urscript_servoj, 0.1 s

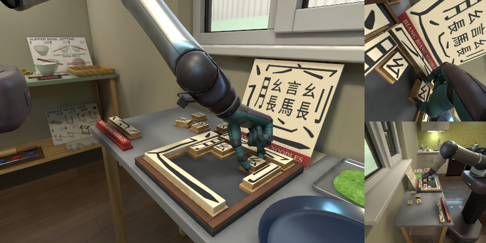R joints -16 71 -51 108 -37 -38 42, 531 -238 37, 0 -41 -91, 100 0 0, 23, tips 15 20 124, 15 71 125, 7 45 62, -10 43 56, -22 41 51. Torso joints 674. Base. Camera 146 -486 288, 56 75 -35, 80 -60 -1
servoj([-0.2791, 1.2326, -0.8969, 1.8892, -0.6435, -0.6608, 0.7294])
rq_move(194)
set_thumb([0.015, 0.020, 0.124])
set_index([0.015, 0.071, 0.125])
set_middle([0.007, 0.045, 0.062])
set_ring([-0.010, 0.043, 0.056])
set_little([-0.022, 0.041, 0.051])
set_torso([0.674])
set_base([0.000, 0.000, 0.0000])

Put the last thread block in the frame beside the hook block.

servoj([-0.2727, 1.2378, -0.8954, 1.8829, -0.6424, -0.6624, 0.7279])
rq_move(235)
set_thumb([0.016, 0.034, 0.122])
set_index([0.016, 0.057, 0.123])
set_ring([-0.011, 0.043, 0.055])
set_little([-0.021, 0.040, 0.052])
